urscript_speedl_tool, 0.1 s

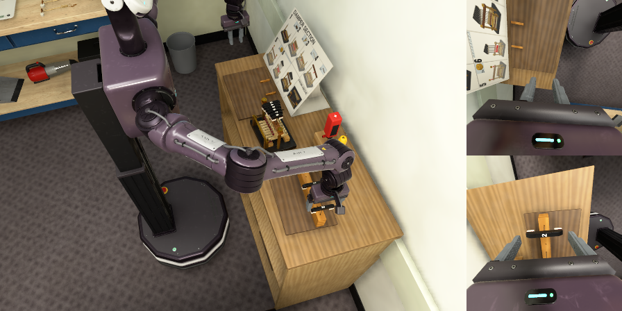R 262 1079 506, 0 100 0, -98 0 -20, 98. L -30 968 1238, 0 100 0, -95 0 -32, 33. Base. Camera 1229, -4 83 55, 100 4 0

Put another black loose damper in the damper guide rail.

speedl(in_tool([0.004, -0.001, 0.029, 0.00, 0.00, 0.00]), a=5) # right
rq_move(29) # right
speedl(in_tool([0.000, 0.000, 0.000, 0.00, 0.00, 0.00]), a=5) # left
rq_move(178) # left
set_base([0.000, 0.000, 0.00])
